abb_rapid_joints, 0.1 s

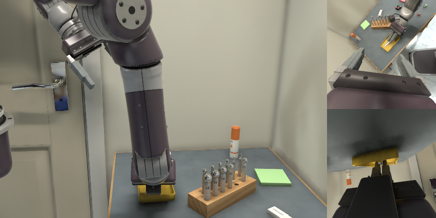R joints 12 38 76 59 -56 -47 -174, 485 -138 824, 60 50 -62, -64 77 -1, 9. L joints -3 32 4 112 73 42 14, 484 23 1071, 20 -65 -73, -91 16 -39, 94. Torso joints 778. Camera -69 -622 1233, 74 61 -29, 64 -77 0
T_ROB_R: MoveAbsJ [11.7,38.0,76.3,58.8,-55.9,-47.5,-173.6], vmax, fine, tool0;
T_ROB_R: g_MoveTo 9.0;
T_ROB_L: MoveAbsJ [-3.1,31.8,3.7,112.0,73.0,42.0,14.2], vmax, fine, tool0;
T_ROB_L: g_MoveTo 94.0;
Set_torso [778.0];

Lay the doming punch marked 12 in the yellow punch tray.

T_ROB_R: MoveAbsJ [11.7,38.4,76.5,58.3,-55.7,-47.4,-173.8], vmax, fine, tool0;
T_ROB_R: g_MoveTo 0.0;
